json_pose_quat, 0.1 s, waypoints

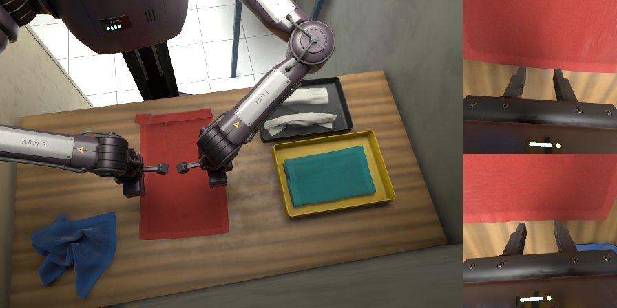R 414 -122 91, 0 0 -100, 98 -18 0, 42. L 457 96 90, -1 0 -100, -98 17 1, 42. Base. Camera 701 29 1012, -30 14 -94, 32 95 3
{"right": {"position": [0.414, -0.122, 0.091], "rotation": [0.000, 0.767, 0.641, -0.002], "gripper": 0.042}, "left": {"position": [0.457, 0.096, 0.090], "rotation": [0.003, 0.643, -0.766, -0.002], "gripper": 0.042}, "base": [0.000, 0.000, 0.000]}

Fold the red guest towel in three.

{"right": {"position": [0.414, -0.121, 0.090], "gripper": 0.039}, "left": {"position": [0.457, 0.096, 0.089], "gripper": 0.039}, "base": [0.000, 0.001, 0.000]}
